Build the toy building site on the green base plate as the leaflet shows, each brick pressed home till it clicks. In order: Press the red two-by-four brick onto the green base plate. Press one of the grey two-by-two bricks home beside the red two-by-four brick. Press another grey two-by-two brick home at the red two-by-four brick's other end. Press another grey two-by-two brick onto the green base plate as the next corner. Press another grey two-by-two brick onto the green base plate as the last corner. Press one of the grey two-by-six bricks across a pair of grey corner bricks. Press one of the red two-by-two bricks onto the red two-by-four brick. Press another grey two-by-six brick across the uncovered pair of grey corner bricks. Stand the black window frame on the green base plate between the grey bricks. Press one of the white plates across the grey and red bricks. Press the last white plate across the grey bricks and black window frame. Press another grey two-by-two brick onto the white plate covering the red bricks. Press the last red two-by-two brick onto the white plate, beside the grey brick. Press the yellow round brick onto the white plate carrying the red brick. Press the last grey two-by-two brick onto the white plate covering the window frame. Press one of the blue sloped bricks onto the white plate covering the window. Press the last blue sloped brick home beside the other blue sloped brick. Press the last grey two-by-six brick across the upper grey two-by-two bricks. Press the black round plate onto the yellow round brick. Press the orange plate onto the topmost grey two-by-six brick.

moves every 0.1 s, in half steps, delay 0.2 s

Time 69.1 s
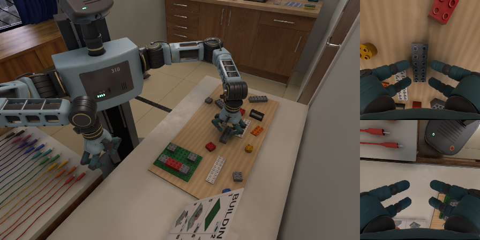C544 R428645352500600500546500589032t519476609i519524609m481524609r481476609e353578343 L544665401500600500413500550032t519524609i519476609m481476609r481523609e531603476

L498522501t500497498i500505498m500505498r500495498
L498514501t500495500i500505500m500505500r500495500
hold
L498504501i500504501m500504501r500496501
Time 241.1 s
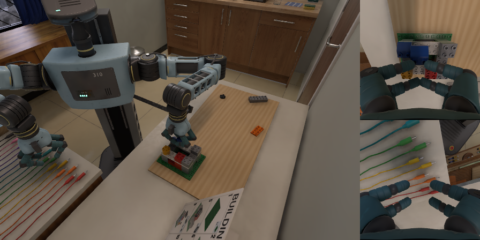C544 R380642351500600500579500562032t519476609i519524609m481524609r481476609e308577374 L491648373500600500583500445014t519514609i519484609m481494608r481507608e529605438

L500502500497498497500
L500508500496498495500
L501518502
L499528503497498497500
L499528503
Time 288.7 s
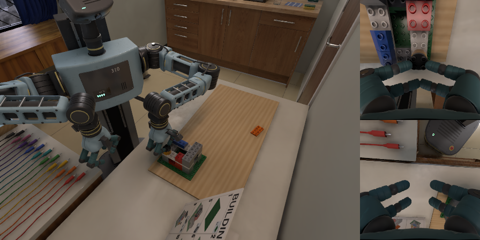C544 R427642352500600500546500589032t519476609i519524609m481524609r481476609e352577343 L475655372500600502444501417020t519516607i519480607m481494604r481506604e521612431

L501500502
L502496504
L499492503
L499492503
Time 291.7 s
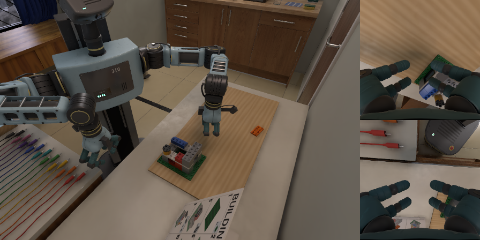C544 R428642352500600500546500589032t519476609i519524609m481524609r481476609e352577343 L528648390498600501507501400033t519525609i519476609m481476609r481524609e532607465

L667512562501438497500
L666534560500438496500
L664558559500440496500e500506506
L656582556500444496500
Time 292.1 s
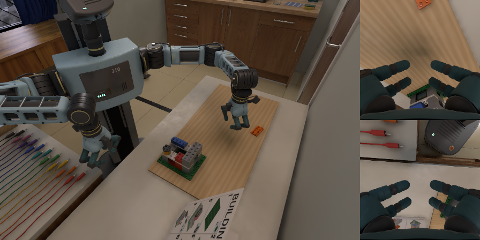C544 R428642352500600500546500589032t519476609i519524609m481524609r481476609e352577343 L553650398498600500538501408033t519525609i519476609m481476609r481524609e532607470

L641592551500448496500
L611584542500458496500
L580564529500470496500
L547540519500482496500
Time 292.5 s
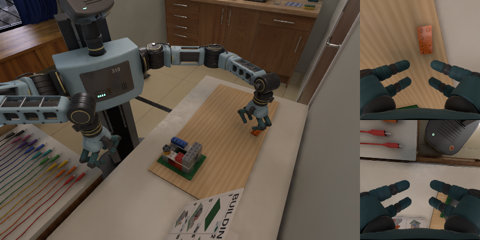C544 R428642352500600500546500589032t519476609i519524609m481524609r481476609e352577343 L575662406498600500562501422033t519525609i519476609m481476609r481524609e532609468

hold
hold
hold
hold
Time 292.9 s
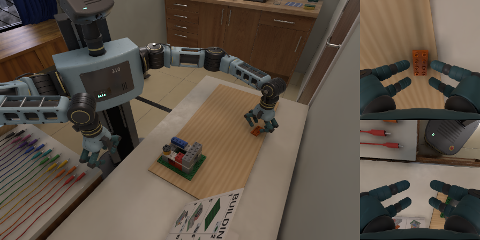C544 R428642352500600500546500589032t519476609i519524609m481524609r481476609e352577343 L581667408499600500568500427033t519525609i519476609m481476609r481524609e532611467

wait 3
L495498498
hold
hold
L497496499
hold
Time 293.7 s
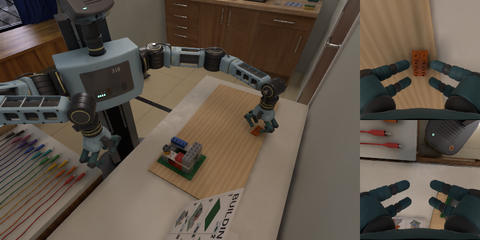C544 R428642352500600500546500589032t519476609i519524609m481524609r481476609e352577343 L581667408500600500568500427033t519525609i519476609m481476609r481524609e532611467

hold
hold
L498506501
L497516503502500499500
L497524503
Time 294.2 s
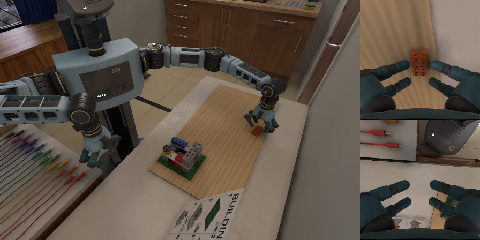C544 R428642352500600500546500589032t519476609i519524609m481524609r481476609e352577343 L581667408500600500568500427033t519525609i519476609m481476609r481524609e532611466

L499528503t500494500i500506500m500506500r500494500
L498526501t500496500i500503500m500502500r500498500
L498522501t500497498i500505498m500506498r500494498
L498514501t500495500i500505500m500505500r500495500
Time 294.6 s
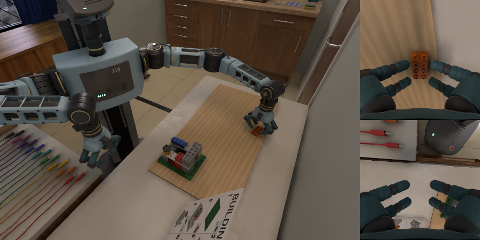C544 R428642352500600500546500589032t519476609i519524609m481524609r481476609e352577343 L581671408500600500568501427028t519522609i519478609m481478609r481522609e532612466

L498508501t500495500
Li500504501m500504501r500496501
Lt500499500i500501500m500501500r500499500
Lt500497498i500505497m500505497r500495497
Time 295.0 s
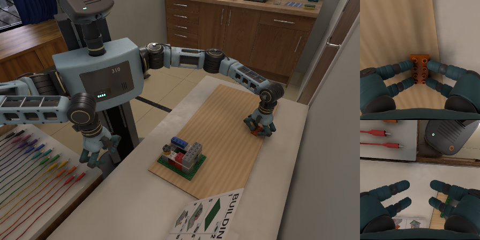C544 R428642352500600500546500589032t519476609i519524609m481524609r481476609e352577343 L581673408500600500568500427020t519518609i519482609m481482609r481518609e532612466

Lt500494496i500509494m500509494r500491494
L498502501t500493495i500511493m500511493r500489493
L498496501
L496480500i500511493m500511493r500489493
L492460497
L475424487499498498500
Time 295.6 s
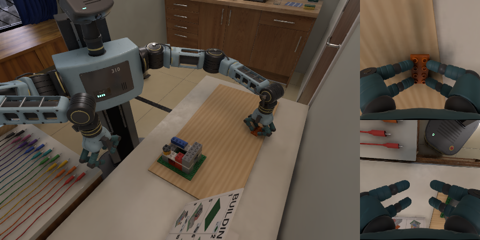C544 R428642352500600500546500589032t519476609i519524609m481524609r481476609e352577343 L582673408500600501568501427020t519518609i519482609m481482609r481518609e532612466

L450394473500496500500
L415380453500492500500
L387382437500490500500
L363408423500488500500
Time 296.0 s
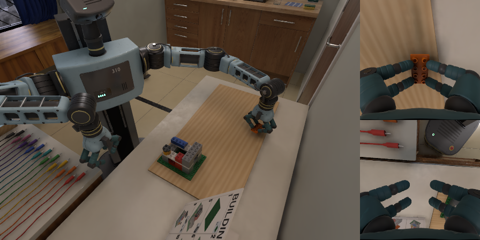C544 R428642352500600500546500589032t519476609i519524609m481524609r481476609e352577343 L578662405500600500569500428020t519518609i519482609m481482609r481518609e532609467

L349438414500488500500
L341468411501488502500
L338486408501488502500
L336496408501486502500
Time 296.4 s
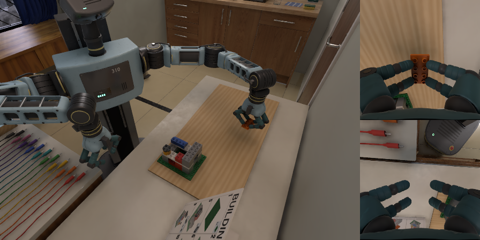C544 R428642352500600500546500589032t519476609i519524609m481524609r481476609e352577343 L559649394501600500573499432020t519518609i519482609m481482609r481518609e532606464

L336498408501486502500
L336500408499486503500
L338500410499488503500
L344500414499488503500
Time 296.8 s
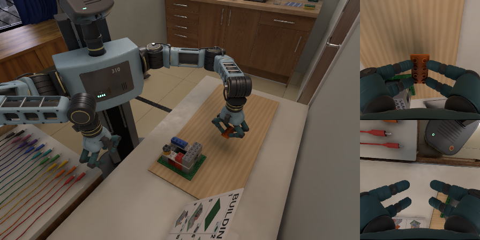C544 R428642352500600500546500589032t519476609i519524609m481524609r481476609e352577343 L535648380501600501578500437020t519518609i519482609m481482609r481518609e530607454

L358500421499488503500
L388500439
L419500456498494501500
L451500475
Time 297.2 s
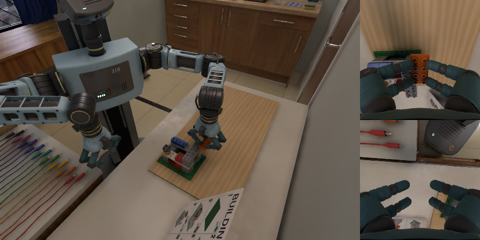C544 R428642352500600500546500589032t519476609i519524609m481524609r481476609e352577343 L512648367500600501582500442020t519518609i519482609m481482609r481518609e526607440

hold
hold
hold
hold
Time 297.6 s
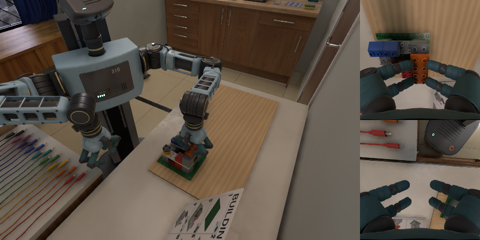C544 R428642352500600500546500589032t519476609i519524609m481524609r481476609e352577344 L504648363500600500583500444020t519518609i519482609m481482609r481518609e524607436

hold
hold
hold
L502500504
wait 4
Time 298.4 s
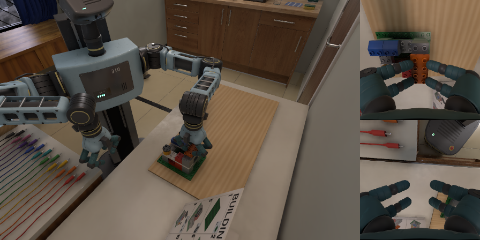C544 R428642352500600500546500589032t519476609i519524609m481524609r481476609e352577343 L504648363500600500583500444020t519518609i519482609m481482609r481518609e524607436

L499500503500498500500
L498502501
L500504500
L500504500500498500500
L501504502
L499506503
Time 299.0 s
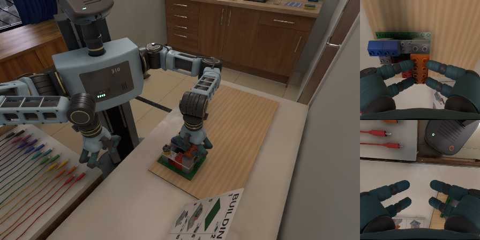C544 R428642352500600500546500589032t519476609i519524609m481524609r481476609e352577343 L504649363500600500583500444020t519518609i519482609m481482609r481518609e524608436

L499508503
L499510503
L499512503
L499518503
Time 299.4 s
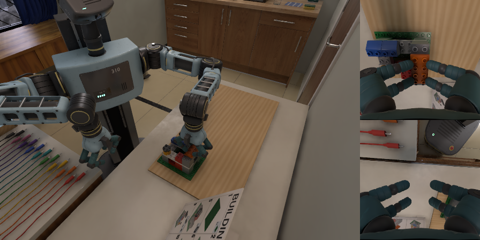C544 R428642352500600500546500589032t519476609i519524609m481524609r481476609e352577343 L504649363500600500583500445020t519518609i519482609m481482609r481518609e524608436

L499522503
L499526503
L501530502
L501532502
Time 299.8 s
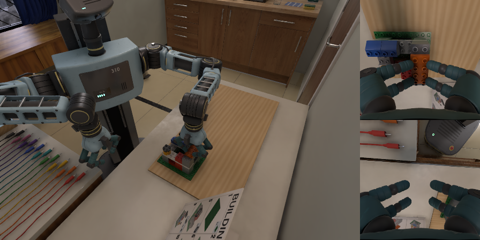C544 R428642352500600500546500589032t519476609i519524609m481524609r481476609e352577343 L504650363500600499583499445020t519518609i519482609m481482609r481518609e524608436

hold
hold
L501522502
L501518502
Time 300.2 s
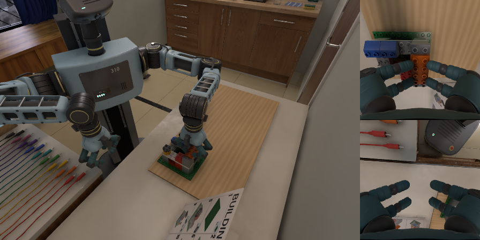C544 R427642352500600500546500589032t519476609i519524609m481524609r481476609e353577343 L504651363500600499583499445020t519518608i519482608m481482608r481518608e524609436

L499512503
L499506503
L499502503
L499498503
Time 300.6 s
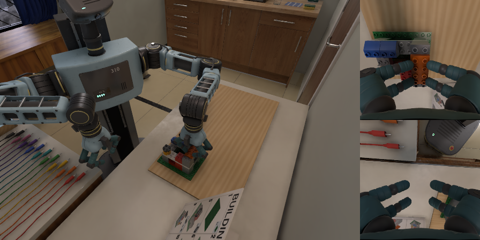C544 R428642352500600500546500589032t519476609i519524609m481524609r481476609e353577343 L504650363500600500583500445020t519518608i519482608m481482608r481518608e524609436

L499494503
L499492503
hold
hold
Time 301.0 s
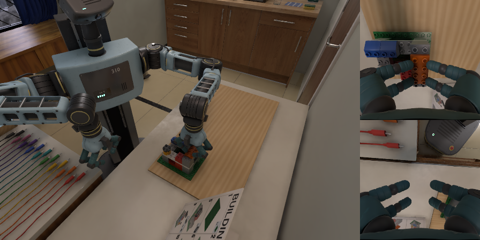C544 R428642352500600500546500589032t519476609i519524609m481524609r481476609e352577344 L504650363500600500583500445020t519518609i519482609m481482609r481518609e524608436

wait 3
L498500501t500496498i500506496m500506496r500495497
L498502501t500501500i500500499m500500499r500501500
L498504501t500502500i500498500m500498500r500502500
Lt500505500i500495500m500495500r500505500
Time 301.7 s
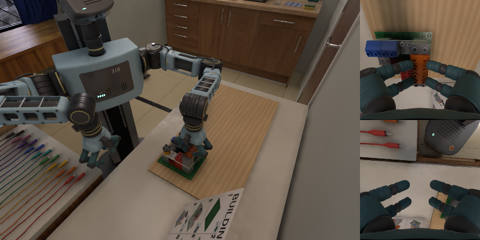C544 R428642352500600500546500589032t519476609i519524609m481524609r481476609e352577344 L504650363500600500583500445020t519518609i519481609m481481609r481518609e524608436

L499498503t500506500r500506500
L499490503t500505501i500495501m500495501r500505501
L500478506t500514509i500485510m500485510r500515510
L501460517t500514514i500486513m500486513r500514513
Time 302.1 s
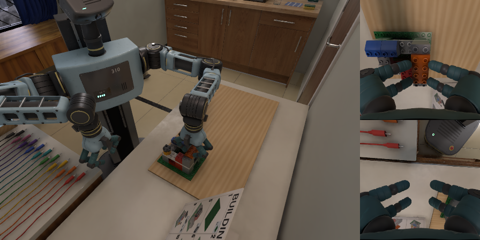C544 R428642352500600500546500589032t519476609i519524609m481524609r481476609e352577343 L504650363500600500583500445029t519523609i519478609m481478609r481522609e524608436

L502432540i500487512m500487512r500513512e512462530
L505404569t500507507i500492507m500492507r500508507e521436554
L508388607e527422586
L511388639t500502501e529424616
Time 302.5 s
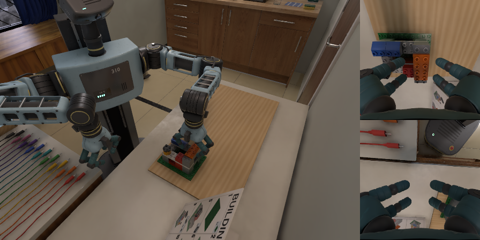C544 R428642352500600500546500589032t519476609i519524609m481524609r481476609e352578344 L504644366500600500583500445058t519537622i519463621m481463621r481537621e525604439

L511412660e528446638
L511442671e521476647
L511470665e513502644
L509486650e503514631
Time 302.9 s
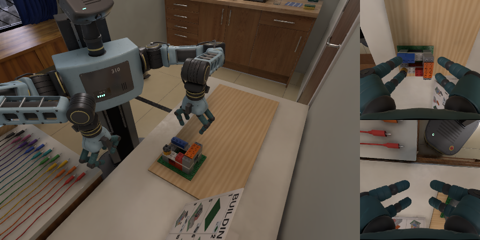C544 R428642352500600500546500589032t519476609i519524609m481524609r481476609e352577343 L506628385501600499583499445064t519540624i519460623m481460623r481540623e530594458

L507494619
L503498585
L502500551
L500500526
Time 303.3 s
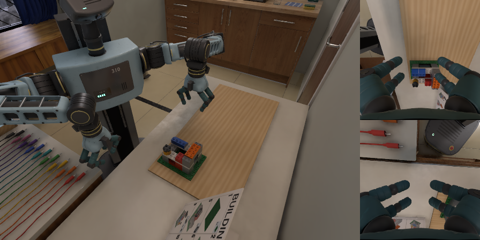C544 R428642352500600500546500589032t519476609i519524609m481524609r481476609e352577343 L508626407500600499583499445064t519540624i519460623m481460623r481540623e531597477

hold
hold
hold
hold
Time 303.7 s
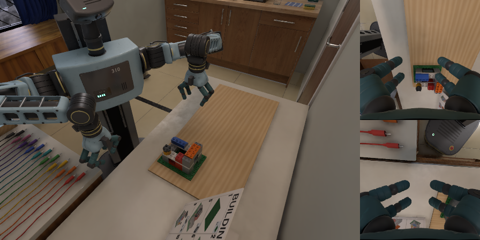C544 R428642352500600500546500589032t519476609i519524609m481524609r481476609e352577343 L508626411500600500583500445064t519540624i519460623m481460623r481540623e530597480

hold
hold
hold
hold
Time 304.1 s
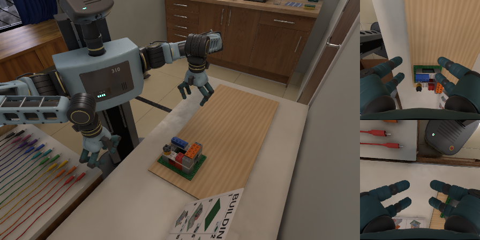C544 R428642352500600500546500589032t519476609i519524609m481524609r481476609e352577343 L508626411500600500583500445064t519540624i519460623m481460623r481540623e530597479

hold
hold
hold
hold
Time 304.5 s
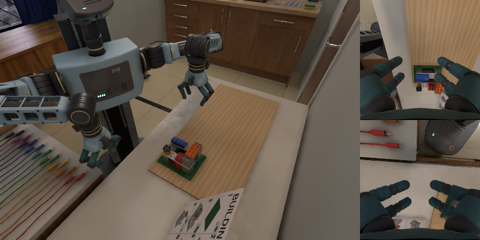C544 R428642352500600500546500589032t519476609i519524609m481524609r481476609e352577343 L508626411500600500583500445064t519540624i519460623m481460623r481540623e530597479

done
